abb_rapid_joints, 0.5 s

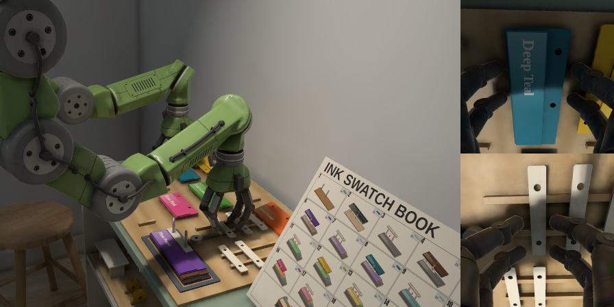R joints -15 2 35 74 123 144 138, 501 -83 776, 0 -1 -100, 100 0 0, 25, tips 18 -21 147, 18 20 147, -18 20 147, -18 -20 147. L joints 11 1 54 46 137 124 -54, 541 284 764, 0 0 -100, 100 0 0, 68, tips 18 42 147, 18 -42 147, -18 -42 146, -18 42 146. Torso joints 648. Base. Camera -12 -978 1368, 46 80 -38, 88 -48 5
T_ROB_R: MoveAbsJ [-15.4,2.2,34.9,73.7,122.6,143.8,138.2], vmax, fine, tool0;
T_ROB_R: g_MoveTo 25.1;
T_ROB_R: Set_thumb [18.5,-20.7,146.6];
T_ROB_R: Set_index [18.4,20.4,146.7];
T_ROB_R: Set_middle [-18.4,20.4,146.7];
T_ROB_R: Set_ring [-18.4,-20.5,146.7];
T_ROB_L: MoveAbsJ [10.8,0.7,53.8,45.9,136.6,124.5,-54.1], vmax, fine, tool0;
T_ROB_L: g_MoveTo 68.4;
T_ROB_L: Set_thumb [18.4,42.0,146.6];
T_ROB_L: Set_index [18.4,-42.4,146.6];
T_ROB_L: Set_middle [-18.4,-41.8,146.4];
T_ROB_L: Set_ring [-18.4,42.3,146.4];
Set_torso [648.2];
Set_base [0.0,0.0,0.0];

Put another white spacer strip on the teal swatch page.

T_ROB_R: MoveAbsJ [-15.2,2.8,32.0,74.5,125.7,140.3,140.9], vmax, fine, tool0;
T_ROB_R: g_MoveTo 24.7;
T_ROB_R: Set_thumb [18.4,-20.8,146.6];
T_ROB_R: Set_index [18.4,20.3,146.7];
T_ROB_R: Set_middle [-18.4,20.3,146.8];
T_ROB_R: Set_ring [-18.4,-19.9,146.5];
T_ROB_L: MoveAbsJ [10.8,0.7,53.7,45.8,136.7,124.5,-54.1], vmax, fine, tool0;
T_ROB_L: g_MoveTo 67.9;
T_ROB_L: Set_thumb [18.4,42.2,146.6];
T_ROB_L: Set_index [18.4,-41.6,146.6];
T_ROB_L: Set_middle [-18.4,-41.5,146.5];
T_ROB_L: Set_ring [-18.4,42.6,146.4];
Set_base [0.1,-0.1,0.0];
